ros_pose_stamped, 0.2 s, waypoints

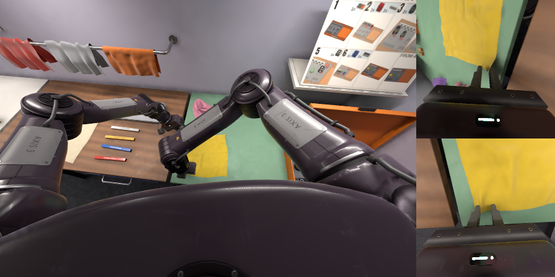R 310 83 27, 10 -1 -99, -20 -98 -1, 24. L 532 83 29, -17 -59 -79, 11 79 -61, 16. Base. Head -6 62. Camera 121 -6 709, 47 -5 -88, -10 -99 0
right_pose: {position: {x: 0.3104, y: 0.0833, z: 0.0273}, orientation: {x: 0.993, y: -0.103, z: 0.051, w: 0.002}}
right_gripper: {position: 0.0239}
left_pose: {position: {x: 0.5319, y: 0.0826, z: 0.0294}, orientation: {x: -0.078, y: -0.943, z: 0.316, w: 0.065}}
left_gripper: {position: 0.0158}
base: {forward: 0.0000, left: 0.0000, turn_left: 0.000}
head: {pan: -0.101, tilt: 1.079}

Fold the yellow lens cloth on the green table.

right_pose: {position: {x: 0.3110, y: 0.0853, z: 0.0474}, orientation: {x: 0.993, y: -0.102, z: 0.053, w: 0.004}}
right_gripper: {position: 0.0359}
left_pose: {position: {x: 0.5329, y: 0.0948, z: 0.0464}, orientation: {x: -0.076, y: -0.943, z: 0.317, w: 0.064}}
left_gripper: {position: 0.0358}
base: {forward: 0.0000, left: 0.0000, turn_left: 0.001}
